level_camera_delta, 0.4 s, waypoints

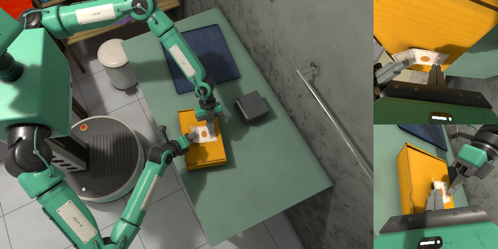R 24 1084 366, 60 54 60, 61 -79 10, 0. L 105 1081 382, 16 77 -62, 97 -1 25, 0. Base. Camera 1187, 0 93 36, 100 0 0

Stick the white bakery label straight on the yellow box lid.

R500500500500500500503 L500509500500500500505 B500500500
